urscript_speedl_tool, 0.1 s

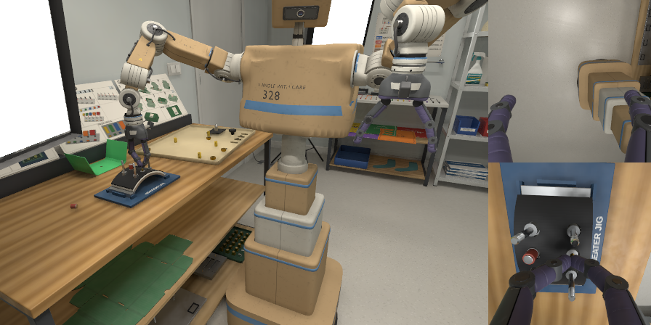R -381 382 940, 0 100 0, 90 0 -44, 0, tips 0 -5 146, 0 7 147. L 329 200 593, 0 100 0, -90 0 43, 126, tips 0 75 146, 0 -74 147. Base. Camera 485, -1 38 93, 100 2 0

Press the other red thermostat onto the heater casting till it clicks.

speedl(in_tool([-0.002, 0.000, -0.045, 0.00, 0.00, 0.00]), a=5) # right
rq_move(255) # right
set_thumb([0.000, 0.000, 0.000]) # right
set_index([0.000, 0.000, 0.000]) # right
speedl(in_tool([0.000, 0.000, 0.000, 0.00, 0.00, 0.00]), a=5) # left
rq_move(0) # left
set_thumb([0.000, 0.000, 0.000]) # left
set_index([0.000, 0.000, 0.000]) # left
set_base([0.000, 0.000, 0.00])
